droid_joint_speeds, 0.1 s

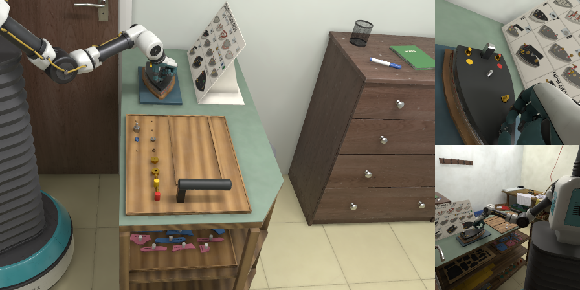R joints 35 3 70 14 -69 -19, 626 -220 63, 0 1 -100, 95 30 0, 5, tips 18 32 107, 18 60 108, 6 43 68, -10 41 60, -22 40 55. Torso joints 405. Base. Camera -318 -1451 979, 58 54 -61, 75 -65 13

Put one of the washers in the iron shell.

[-0.03, 0.01, -0.01, 0.01, 0.04, -0.01, 0.99, 0.000, 0.000, 0.000, 0.000, 0.000, 0.000, 0.000, 0.000, 0.000, 0.000, 0.000, 0.000, 0.000, 0.000, 0.000, 0.000, 0.000, 0.000, 0.00]
